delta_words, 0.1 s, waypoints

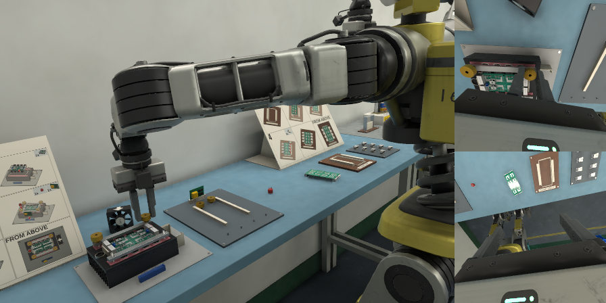R 393 66 1056, 0 100 0, 75 0 66, 110. L -219 348 715, 0 100 0, 86 0 50, 23. Base. Camera 428, -2 28 96, 100 7 0

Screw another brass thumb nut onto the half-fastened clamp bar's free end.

R right 0 L right 1 tipaway 0 close 12 B500500500
